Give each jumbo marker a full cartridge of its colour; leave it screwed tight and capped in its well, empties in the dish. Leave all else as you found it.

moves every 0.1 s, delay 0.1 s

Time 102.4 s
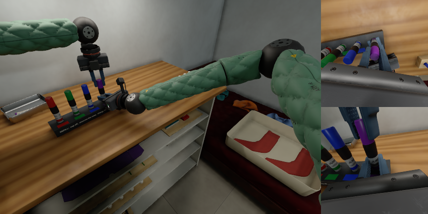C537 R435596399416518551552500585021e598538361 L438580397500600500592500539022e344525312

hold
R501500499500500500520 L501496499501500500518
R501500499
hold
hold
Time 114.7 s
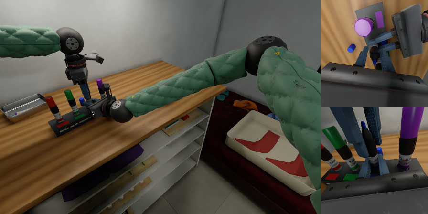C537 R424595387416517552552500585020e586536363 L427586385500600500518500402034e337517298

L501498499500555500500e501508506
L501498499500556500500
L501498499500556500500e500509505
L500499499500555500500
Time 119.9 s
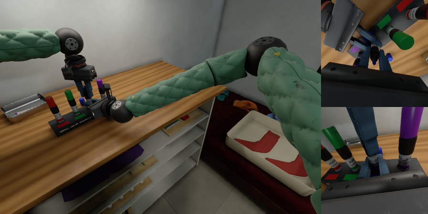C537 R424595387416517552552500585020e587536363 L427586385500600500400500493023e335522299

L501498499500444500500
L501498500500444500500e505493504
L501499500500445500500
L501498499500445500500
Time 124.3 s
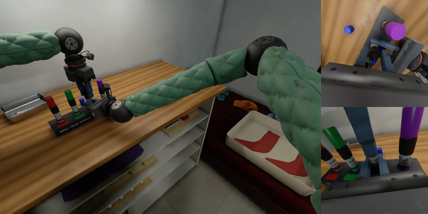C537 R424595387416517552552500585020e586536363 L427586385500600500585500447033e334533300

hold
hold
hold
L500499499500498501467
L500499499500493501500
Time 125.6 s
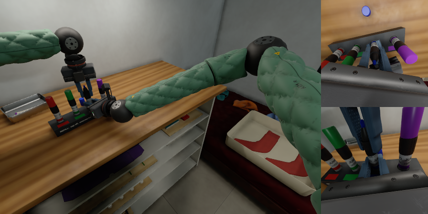C537 R424595387416517552552500585020e586536363 L427586385500600500589500545023e334530300

L501498499500445500500
L501498499500445500500e503496503
L501498499500444500500
L501498499500445501500e504495504
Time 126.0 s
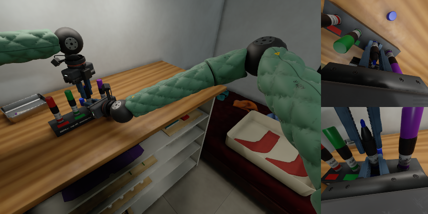C537 R424595387416517552552500585020e586536363 L427586385500600500519500598023e334528299

L501498499500445500500
L502498499500445500500e504495504
L501498499500444500500
L501498499500445500500e504496504
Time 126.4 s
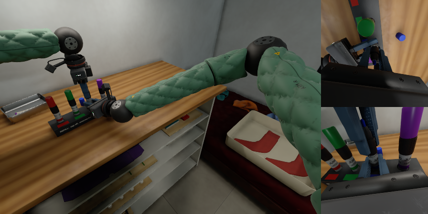C537 R424595387416517552552500585020e587536363 L427586385500600500441500581023e335525299

L501498499500444500500
L501498499500444500500e504495504
L501498499500445500500
L501498500500444500500e505493504
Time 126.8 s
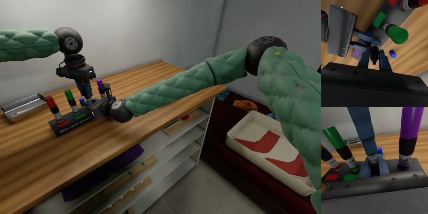C537 R424596387416517551552500585020e586536363 L427586385500600500401500514023e335523299

L501499499500444500500
L501498499500445500500
L501498499500445500500e504495504
L501498500500444500500
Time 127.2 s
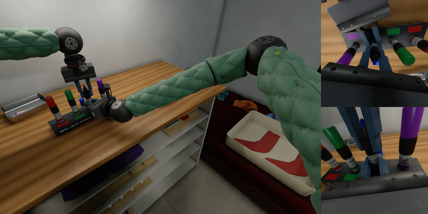C537 R424595387416517551552500585020e586536363 L427586385500600500416500446023e335521298

L501498499500445500500e505493504
L501499499500445500500
L501498499500445500500e504494503
L501498499500444500500
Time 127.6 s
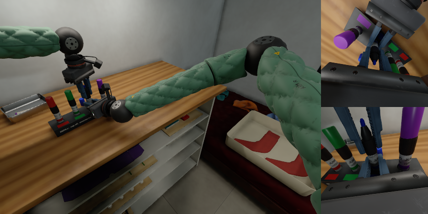C537 R424596387416517552552500585020e586536363 L427586385500600500491500400023e337517298

L501498499500454500500e504496504
L501498499500477500500
hold
L501499499500499500500
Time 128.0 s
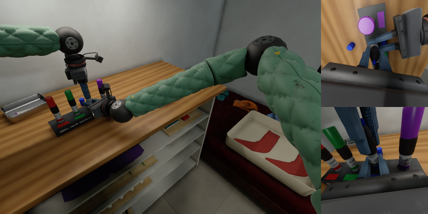C537 R424595387416517552552500585020e586536363 L427586385500600500541500409023e337515298

hold
hold
L501498499500502500510
L501498499500508500500
L501499499500526500500e502504505
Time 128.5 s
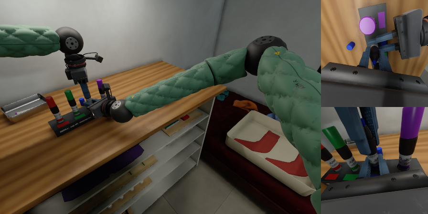C537 R424595387416517552552500585020e586536363 L427586385500600500540500408029e337515298

L501499499500545500500
L501498499500555500500e500509505
L501498499500556500500
L501498499500556500500e500509505
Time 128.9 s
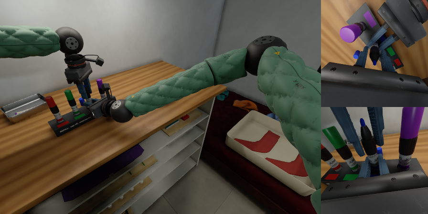C537 R424595387416517552552500585020e586536363 L427586385500600500477500403033e336518298

L501498499500557500500
L501498499500558500500e500508505
L501498499500557500500
L501498499500556500500e501507505
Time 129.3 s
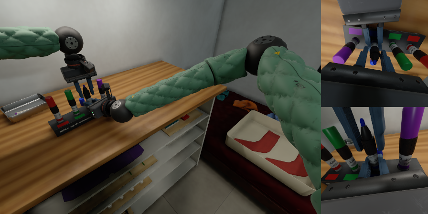C537 R424596387416517552552500585020e586536363 L427586385500600500413500451033e336521299

L501499499500557500500
L501498499500544500500
L501499499500522500500
L501498499
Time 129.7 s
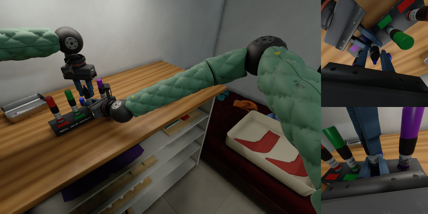C537 R424595387416517552552500585020e586536363 L427586385500600500402500519033e335524299

L501498499500501500500
hold
hold
L501498499500498500466
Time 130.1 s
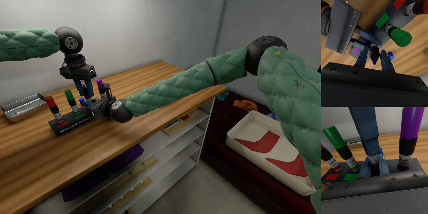C537 R424595387416517552552500585020e586536363 L427586385501600500402501521033e335524299

L501498499500492500500e503498504
L501498499501474501500
L502497499501455501500e504495504
L501498499500444500500
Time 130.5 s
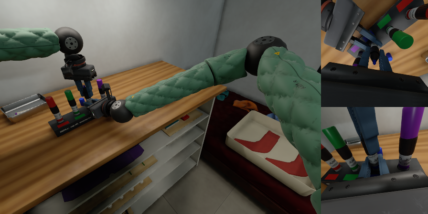C537 R424595387416517552552500585020e587537363 L427586385500600500400500495024e335522299

L501498499500442500500e504494503
L501497499500443500500
L501497499500443500500e505491503
L501496499500443500500
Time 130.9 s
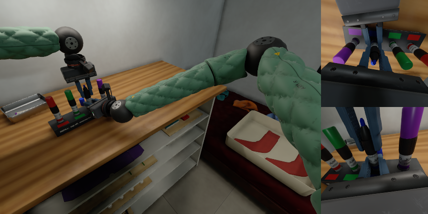C537 R424595387416517552552500585020e587536363 L427586385500600500437500422024e336519298

L501495499500443500500
L501495499500442500500e505493504
L501494499500443500500e507489504
L501494499500456500500
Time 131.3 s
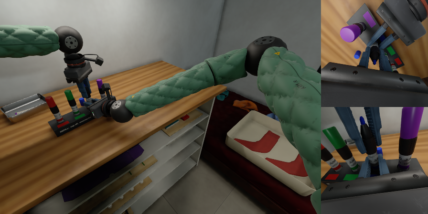C537 R424596387416517552552500585020e586536363 L427585385500600500515500401024e337515297

L501497499500478500500
L501498499
hold
hold
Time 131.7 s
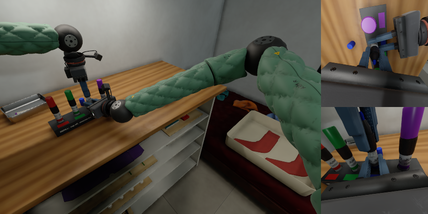C537 R424596387416517552552500585020e586536363 L427584385500600500544500410024e337514297

hold
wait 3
L501491499
L501483499
L500471503500501500500
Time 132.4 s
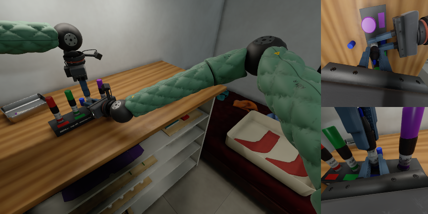C537 R424596387416517552552500585020e586536363 L427581385500600500543500410024e337513297

L499467510500503500500
L495487524500507501500e511497515
L492516535500511501500e514506524
L490536540500512500500e513515527
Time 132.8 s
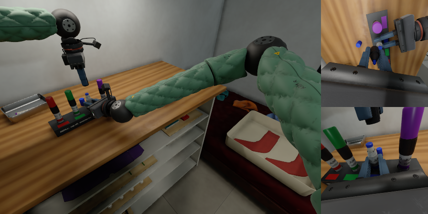C537 R424595387416517552552500585020e586536363 L426575393500600500537500407024e339511299

L491542536500511500500e512519527
L492542530501510500500e511520525
L495539525501508500500e511519523
L496537517501506500500e509519519
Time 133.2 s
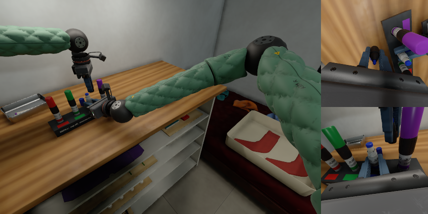C537 R424596387416517552552500585020e586536363 L422595408500600499521499402024e345518310

L497535511501504500500
L499524505501502500500
L501515501
L502506499
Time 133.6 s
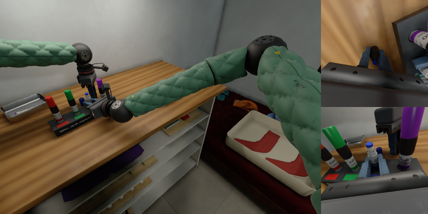C537 R424595387416517552552500585020e586535363 L421606411500600500517500401024e345523313

hold
hold
L500498499500500500512
hold
L501498499
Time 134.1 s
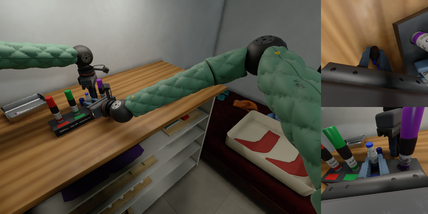C537 R424595387416517552552500585020e586536363 L421607411500600500517500401025e345524313

hold
L501496499
L501489499
L501478499
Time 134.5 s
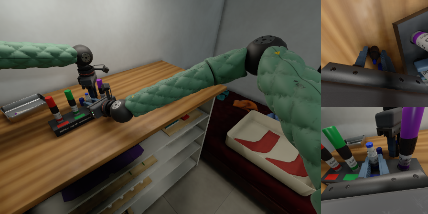C537 R424595387416517552552500585020e586536363 L421605411500600500517500401036e345523312

L501462499e504488500
L501449497e505481498
L503442490
L506445480500499501500
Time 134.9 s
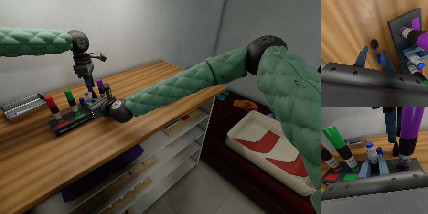C537 R424595387416517552552500585020e586536363 L421587410500600500517500401036e345516309

L509454465500498500500e494486485
L512464453500497500500
L513484449500497500500
L512505454499498500500
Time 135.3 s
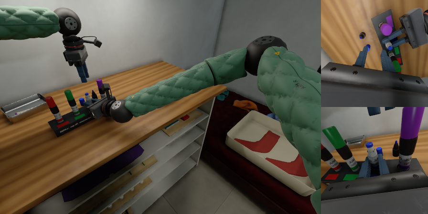C537 R424595387416517552552500585020e586536363 L425573393500600501520501402036e340511299

L509523471499499500500e494509496
L505532486499499500500
L503527495
L501518498
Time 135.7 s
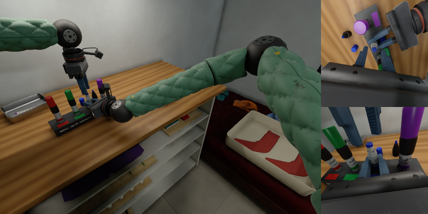C537 R424595387416517552552500585020e586536363 L428584385500600500522500402036e337515298

L501507499
hold
hold
hold
L501499499500500500464
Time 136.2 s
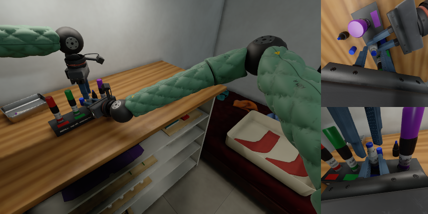C537 R424595387416517552552500585020e586536363 L428586385500600500522500402036e337516298

hold
hold
hold
hold
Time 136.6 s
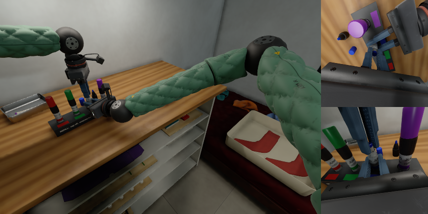C537 R424595387416517552552500585020e586536363 L428586385500600500522500402012e337516298

hold
L501495499
L501489499
L501479499
L501468499e504490501
L501460499e505486500
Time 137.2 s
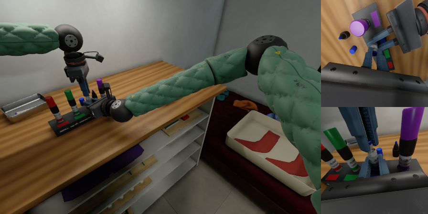C537 R424595387416517552552500585020e586535363 L428581385500600500522500402012e337514297

L501454499e505486499
L499454499e504489499
L497456499501499499500e502491497
L486466498502496494500e491502487
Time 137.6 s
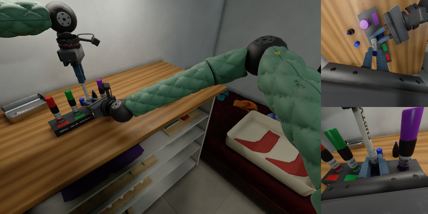C537 R424595387416517552552500585020e586536363 L427567385500600500522500402012e338509295

L470482497504491487500e475521471
L455498496505488482500e464537457
L448509496507486480500e462547450
L447515496509485479500e465552446
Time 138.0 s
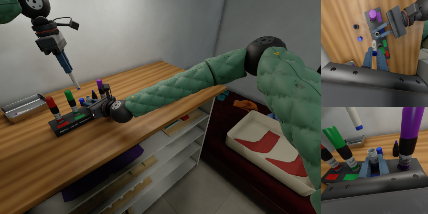C537 R424596387416517552552500585020e586536363 L413559384520598507535500406012e324521276

L448517497510485480500e470551444
L446517498511485480500e476549444
L446516498512485480500
L444516498514485481500
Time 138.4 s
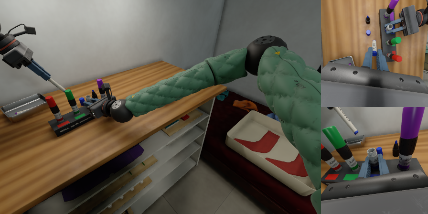C537 R424595387416517552552500585020e587536363 L390566383544585528555500416012e313543251

L445516498514485483500
L445515499515485484500
L446516499516486485500
L449519498515487486500e501528459
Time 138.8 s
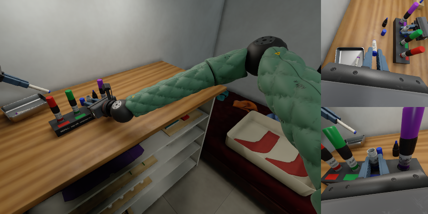C537 R425595388416517552552500585020e587536363 L366574383554564555572500430012e311559228

L454523498514488488500e502524467
L464522499511490491500e503519478
L481519499506494496500
L494511500503498499500
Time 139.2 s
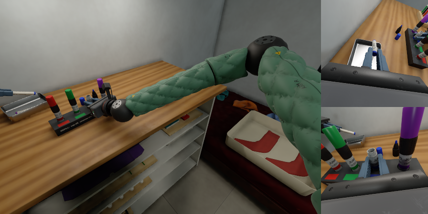C537 R425596388416517552552500585020e587536364 L348584383552544573582499442012e313569216

L500507499
hold
L501497498500500500500
hold
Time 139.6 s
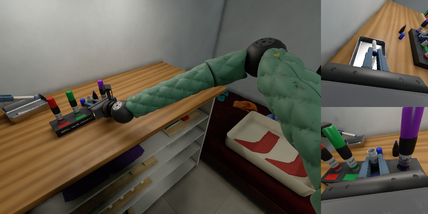C537 R425596388416517552552500585020e587537364 L347587383552543574582500443012e312569216

L502500498
L504504499
L504511499
L503519498
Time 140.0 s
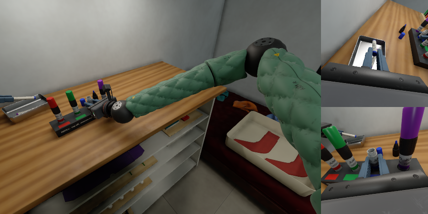C537 R425596388416517552552500585020e587537364 L348589383552542574582500443012e312569215

L501522498
L501518498
L501510499
hold
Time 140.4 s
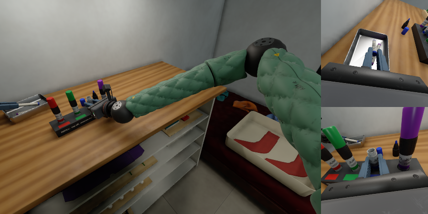C537 R425596388416517552552500585020e587537364 L348598383552542574582500443012e313569215

L501499499
hold
hold
L501499499500500500520
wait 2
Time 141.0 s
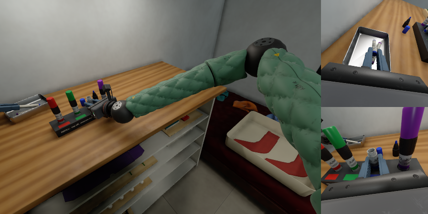C537 R425596388416517552552500585020e587537364 L348599383552542574582500443012e313569215

L502498499
L502493499
L501484499
L504470500e499499507
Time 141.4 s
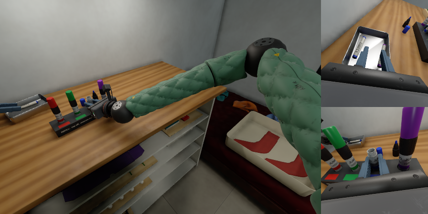C537 R425596388416517552552500585020e587537364 L348598383552542574582500443032e313569215

L509455500499501501500
L522451502497504502500
L539458505494506504500
L553469508492508506500
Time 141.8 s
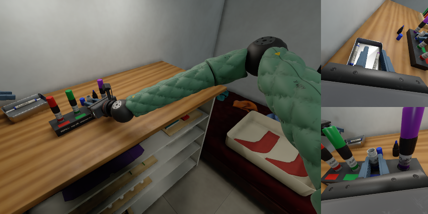C537 R425595388416517552552500585020e587536364 L354580384553546571580500440032e312564221

L560481509492510508500
L566487509491511509500
L566491509491511509500
L567492508491511509500e507465557
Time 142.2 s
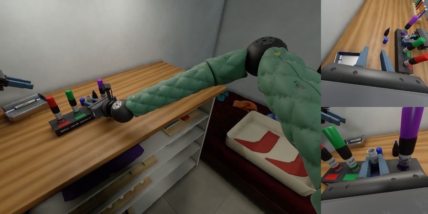C537 R425596388416517552552500585020e587536364 L376573387556558559572500431032e311556234

L564493508492510510500e511462559
L565491508492510510500e515460561
L566492509492511510500e520461565
L564492509493511510500e524460563
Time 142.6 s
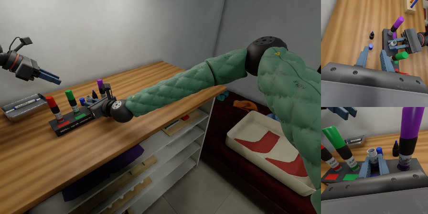C537 R424596388416517552552500585020e587536363 L407571392554574540559500419032e317536263

L564492509493510511500e529459563
L563491508494510511500e535460563
L565491509494511511500e540463564
L563491509495510511500e545465562
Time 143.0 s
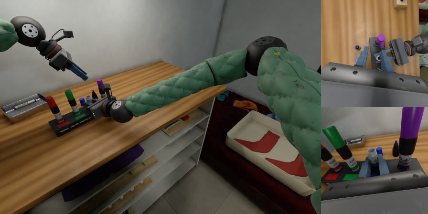C537 R424596387416517552552500585020e587536363 L433568396546586524546500411032e330519288

L564492509495511512500e551465561
L562491510496510512500e554469557
L562491510496510512500e558472555
L562491510497510512500e562474552
